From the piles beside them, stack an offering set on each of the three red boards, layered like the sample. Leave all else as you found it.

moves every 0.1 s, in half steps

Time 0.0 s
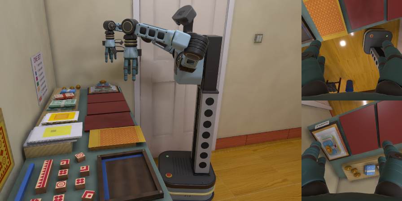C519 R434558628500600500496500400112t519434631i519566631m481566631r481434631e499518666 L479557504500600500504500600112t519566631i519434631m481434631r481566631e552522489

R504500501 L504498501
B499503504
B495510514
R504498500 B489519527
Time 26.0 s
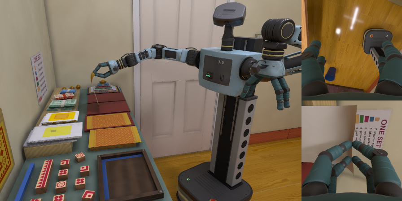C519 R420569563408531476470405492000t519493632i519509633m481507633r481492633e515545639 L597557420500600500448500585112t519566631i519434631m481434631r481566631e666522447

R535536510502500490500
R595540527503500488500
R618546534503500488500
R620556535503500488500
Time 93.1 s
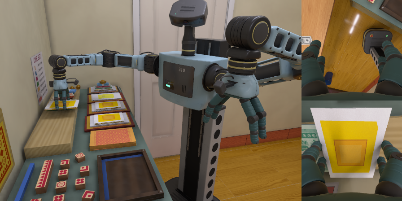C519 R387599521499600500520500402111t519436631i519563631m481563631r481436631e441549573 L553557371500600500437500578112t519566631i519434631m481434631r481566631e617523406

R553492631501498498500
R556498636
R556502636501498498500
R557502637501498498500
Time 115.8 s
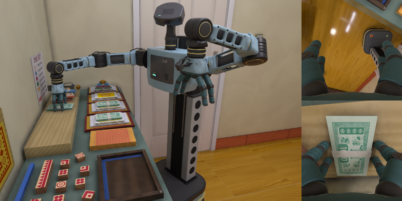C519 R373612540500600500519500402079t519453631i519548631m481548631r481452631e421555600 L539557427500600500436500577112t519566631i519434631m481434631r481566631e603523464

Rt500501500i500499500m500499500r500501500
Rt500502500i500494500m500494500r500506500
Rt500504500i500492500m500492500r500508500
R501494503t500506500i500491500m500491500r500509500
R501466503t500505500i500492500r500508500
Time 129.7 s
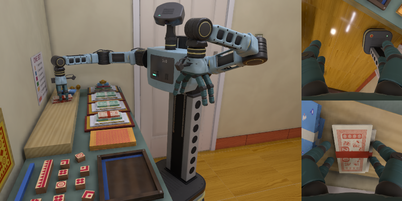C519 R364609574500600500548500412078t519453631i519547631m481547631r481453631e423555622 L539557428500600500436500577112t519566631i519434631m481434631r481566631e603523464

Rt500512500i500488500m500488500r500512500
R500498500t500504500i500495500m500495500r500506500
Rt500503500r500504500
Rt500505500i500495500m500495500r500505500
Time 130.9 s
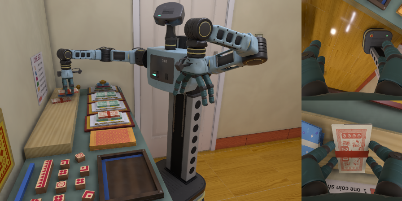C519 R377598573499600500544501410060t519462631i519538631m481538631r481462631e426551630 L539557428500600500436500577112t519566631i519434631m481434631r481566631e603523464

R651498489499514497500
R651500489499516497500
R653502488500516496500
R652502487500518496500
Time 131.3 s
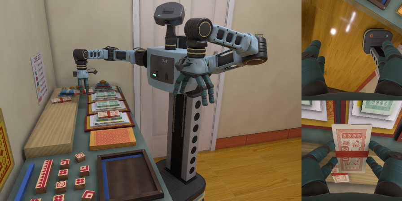C519 R402598571498600500536500407060t519462631i519538631m481538631r481462631e431551640 L539557428500600500436500577112t519566631i519434631m481434631r481566631e603523463

R652510487500516496500
R649522488499516497500
R640540489499512497500
R626556492499510497500
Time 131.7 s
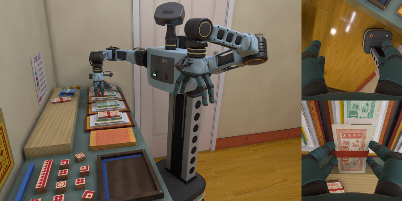C519 R425602568498600500528500404060t519462631i519538631m481538631r481462631e434551644 L539557428500600500436500577112t519566631i519434631m481434631r481566631e603523463

R597562494
R568562497500504496500
R538548498
R518534498
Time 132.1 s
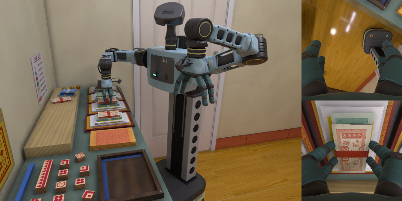C519 R436612568500600500526500403060t519462631i519538631m481538631r481462631e434554644 L539557427500600500436500577112t519566631i519434631m481434631r481566631e603523463

hold
R504508501500500500500
hold
hold
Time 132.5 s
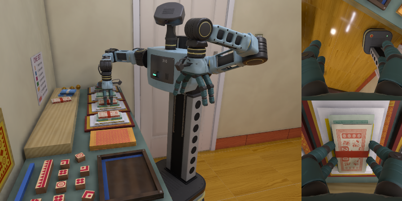C519 R437613567500600500526500403060t519462631i519538631m481538631r481462631e433554644 L539557427500600500436500577112t519566631i519434631m481434631r481566631e603523463

hold
Rt500502500i500496500m500496500r500504500
R501502503t500499500i500499500m500500501r500499500
Rt500498500i500502500m500502500r500498500
R501496503t500496500i500504500m500504500r500496500
R499464502t500491500i500509500m500509500r500491500
R493428501m500507500r500492500
R471406503500498500500t500495500i500505500r500495500
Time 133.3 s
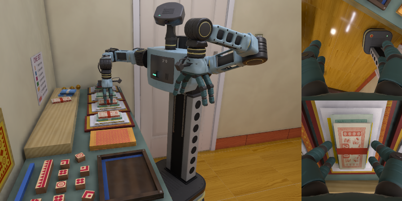C519 R436609568500600500526500403076t519454631i519546631m481546631r481455631e433553644 L539557428500600500436500577112t519566631i519434631m481434631r481566631e603523463

R443406503500496500500t500499500i500501500
R410430505500494500500
R386460504500490500500e489490489
R370484506500488500500e486494481
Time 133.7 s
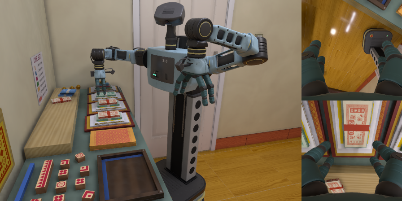C519 R426597568500600500528500404078t519453631i519547631m481547631r481453631e433551643 L539557427500600500436500577112t519566631i519434631m481434631r481566631e603523463

R364496506500486500500e482498476
R363500508499486502500e480502470
R363500508499486502500e476502463
R361500507500484504500e473500455
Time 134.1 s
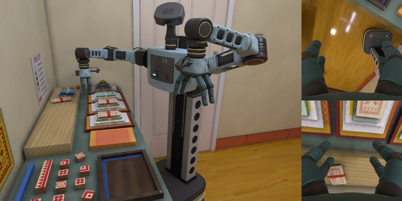C519 R401596568501600500536499407078t519453631i519547631m481547631r481453631e430551639 L539557428500600500436500577112t519566631i519434631m481434631r481566631e603523463

R362500505500484504500
R362504505500486504500
R364508506501488503500
R372514507501490503500
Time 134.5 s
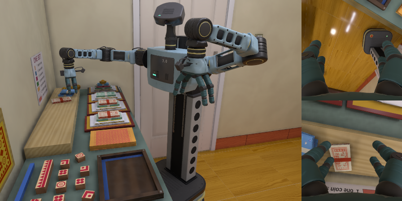C519 R378596569501600500544499410078t519453631i519547631m481547631r481453631e425551629 L539557428500600500436500577112t519566631i519434631m481434631r481566631e603523464

R386518506500492504500
R422516506500494504500
hold
hold
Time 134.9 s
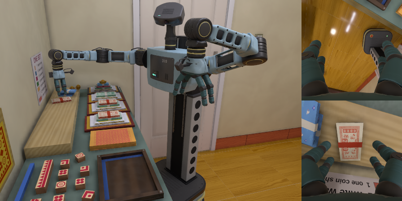C519 R363599570501600500548499412078t519453631i519547631m481547631r481453631e422551618 L538557427500600500436500577112t519566631i519434631m481434631r481566631e603523464

hold
hold
hold
R499522502
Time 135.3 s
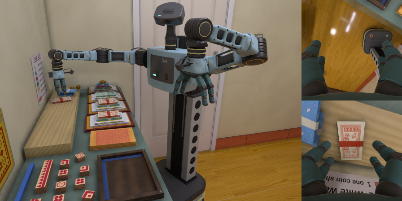C519 R363599570500600500548500412078t519453631i519547631m481547631r481453631e422551618 L539557428500600500436500577112t519566631i519434631m481434631r481566631e603523464

R500542504
R500556504
R500556504
R501548503
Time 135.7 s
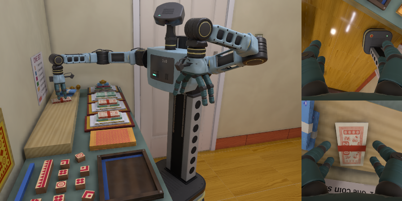C519 R363606570500600500548500412078t519453631i519547631m481547631r481453631e422554619 L539557428500600500436500577112t519566631i519434631m481434631r481566631e603523464

R502538501
R502522501
R504510501
hold
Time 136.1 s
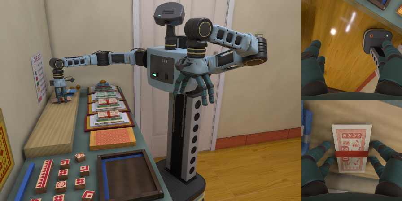C519 R363612570500600500548500412078t519453631i519547631m481547631r481453631e422556619 L539557428500600500436500577112t519566631i519434631m481434631r481566631e603523464

hold
hold
R500500500t500506500i500495500m500495500r500506500
R498500499t500512500i500488500m500489500r500512500
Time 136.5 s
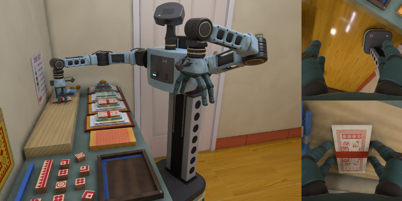C519 R363612570500600500548500412076t519454631i519546631m481547631r481454631e422556619 L539557428500600500436500577112t519566631i519434631m481434631r481566631e603523464

Rm500489500r500511500
Rt500503500i500495500m500495500r500505500
Rt500504499i500492499m500492499r500508499
R501492503
R501468503
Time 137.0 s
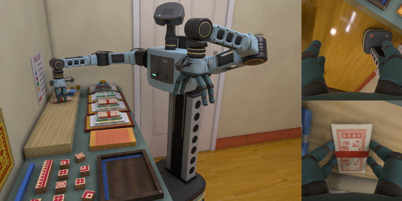C519 R363612570500600500548500412060t519462631i519539631m481538631r481462631e422556618 L539557428500600500436500577112t519566631i519434631m481434631r481566631e603523464

R507440505t500504500m500494500e500472506
R526422517500502500500e507468531
R549422534500504500500
R577446556500506500500
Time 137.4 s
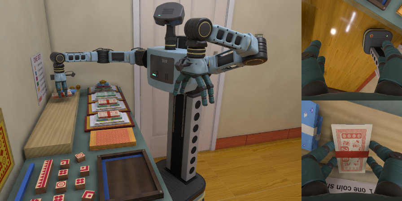C519 R366601572499600500547500412060t519462631i519539631m481539631r481462631e423552623 L539557427500600500436500577112t519566631i519434631m481434631r481566631e603523464

R597470571500510500500
R610490580499512497500
R615498585499514497500
R617500585499514497500
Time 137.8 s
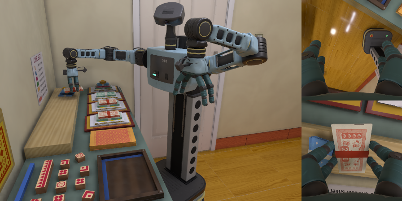C519 R382598584499600499541500409060t519462631i519539631m481539631r481462631e432551642 L539557428500600500436500577112t519566631i519434631m481434631r481566631e603523464

R617500583501514498500
R617500583501514496500
R617504583501514496500
R616514583501514496500e609492578
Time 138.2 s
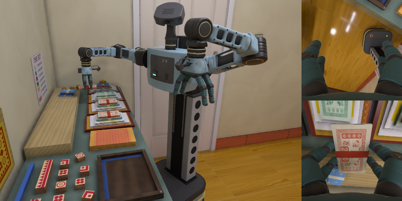C519 R401598598499600500534500406060t519462631i519539631m481539631r481462631e448549659 L539557428500600500436500577112t519566631i519434631m481434631r481566631e603523463

R613524579501514498500
R604542574499512497500
R594554566499510497500
R572560550
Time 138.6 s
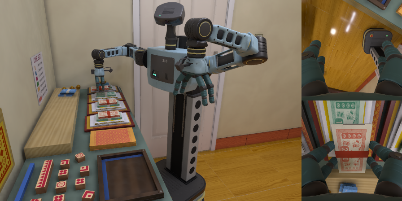C519 R418604610499600500527500404060t519462631i519539631m481539631r481462631e467547669 L539557428500600500436500577112t519566631i519434631m481434631r481566631e603522463

R549556534
R527544519
R512530509
R505516504
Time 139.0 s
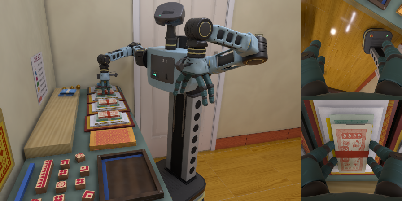C519 R424612615500600500526500403060t519462631i519539631m481539631r481462631e474545671 L539557428500600500436500577112t519566631i519434631m481434631r481566631e603522463

hold
R502502501
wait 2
Rt500503500i500495500m500495500r500505500
R502502501t500501500i500498500m500498500r500502500
Rt500499500i500501500m500501500r500499500
R502496501t500497500i500503500m500503500r500497500
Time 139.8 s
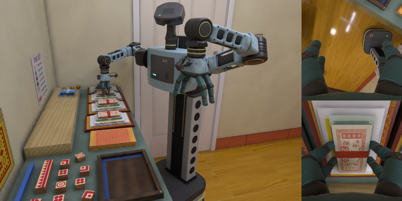C519 R424614615500600500526500403061t519462631i519539631m481539631r481461631e474545671 L539557428500600500436500577112t519566631i519434631m481434631r481566631e603522463

R499464502t500495500i500505500m500505500r500495500e507508503
R494430500t500493500i500506500m500506500r500493500e502512501
R473406493500502500500t500495500i500504500m500504500r500495500
R448404486500504500500t500498500
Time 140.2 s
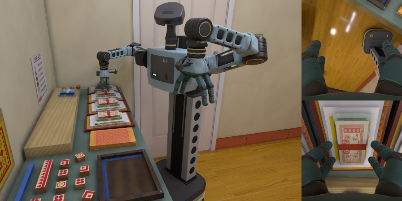C519 R423605614500600500526500403073t519455631i519545631m481544631r481456631e474547671 L539557428500600500436500577112t519566631i519434631m481434631r481566631e603522463

R415430477500508500500
R390460469500510500500
R376484466500512500500
R370496463500514500500
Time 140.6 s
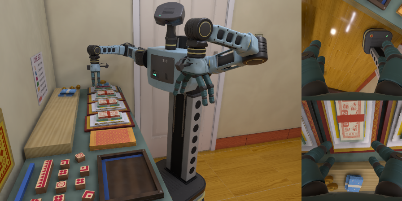C519 R409596611500600500522500402074t519455631i519545631m481545631r481455631e459547666 L539557428500600500436500577112t519566631i519434631m481434631r481566631e603523463

R371500462499514502500
R371500462499516502500
R371504462501514503500
R370508463501514503500
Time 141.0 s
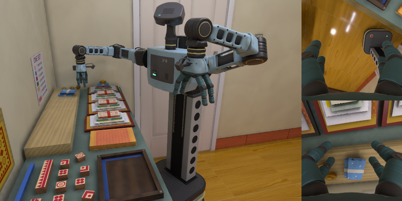C519 R388596605501600500514499401074t519455631i519545631m481545631r481455631e442549654 L539557428500600500436500577112t519566631i519434631m481434631r481566631e603523463

R378514466500512504500
R392518470500510504500
R426516479
hold
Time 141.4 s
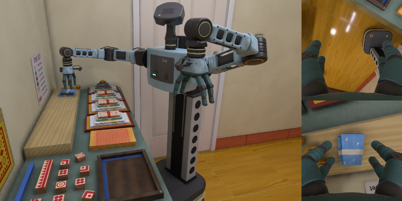C519 R367599599501600500507500400074t519455631i519545631m481545631r481455631e431552640 L538557428500600500436500577112t519566631i519434631m481434631r481566631e603523463

hold
hold
hold
R500500500
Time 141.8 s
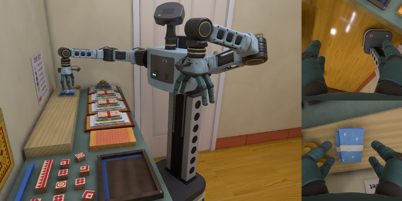C519 R365599598500600500506500400074t519455631i519545631m481545631r481455631e430552638 L539557428500600500436500577112t519566631i519434631m481434631r481566631e603523463

hold
R500508500t500503500i500497500m500498500r500503500
R501522503t500506500i500492500m500492500r500509500
R501534503t500502500i500498500m500498500r500502500
